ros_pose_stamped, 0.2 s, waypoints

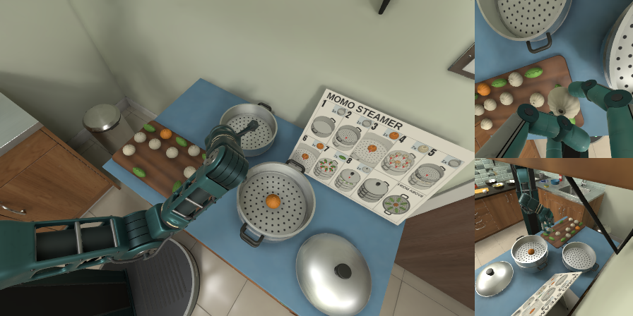R 547 126 184, 9 29 -95, -32 -90 -31, 41, tips 0 29 106, 25 15 152, -24 14 152. Base. Camera 437 -174 739, 23 44 -87, 90 -44 1
pose: {position: {x: 0.5468, y: 0.1258, z: 0.1843}, orientation: {x: -0.974, y: 0.167, z: -0.021, w: 0.153}}
gripper: {position: 0.0412}
thumb: {thumb_x: 0.0000, thumb_y: 0.0291, thumb_z: 0.1063}
index: {index_x: 0.0255, index_y: 0.0147, index_z: 0.1523}
middle: {middle_x: -0.0245, middle_y: 0.0141, middle_z: 0.1521}
base: {forward: 0.0000, left: 0.0000, turn_left: 0.000}

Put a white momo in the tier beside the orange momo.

pose: {position: {x: 0.5953, y: 0.0809, z: 0.1843}, orientation: {x: -0.973, y: 0.167, z: -0.026, w: 0.155}}
gripper: {position: 0.0264}
thumb: {thumb_x: 0.0000, thumb_y: 0.0290, thumb_z: 0.1064}
index: {index_x: 0.0189, index_y: 0.0111, index_z: 0.1505}
middle: {middle_x: -0.0179, middle_y: 0.0101, middle_z: 0.1502}
base: {forward: 0.0003, left: 0.0000, turn_left: 0.000}
